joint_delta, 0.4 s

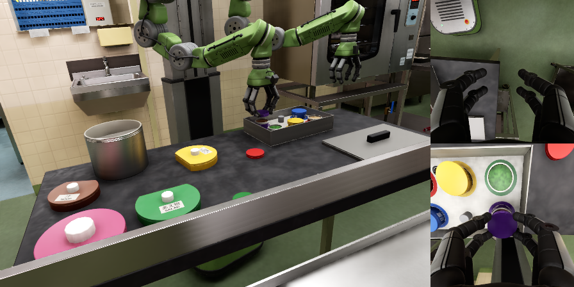R joints -28 -23 69 62 127 139 -107, 420 -16 83, 0 0 -100, -14 -99 0, 35, tips 19 -25 146, 18 26 146, -18 26 146, -18 -26 146. L joints 35 -13 73 52 57 -144 -76, 428 441 125, 0 0 -100, 14 99 0, 54, tips 19 35 147, 18 -35 146, -18 -35 146, -18 36 147. Torso joints 782. Base. Camera 1144 -657 376, -79 48 -39, 54 84 -7

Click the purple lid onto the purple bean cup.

R499513437520544435546485t499523491i502466485m502465485r502534485 L500500500500500500500499m500500500r500500500 B500500500
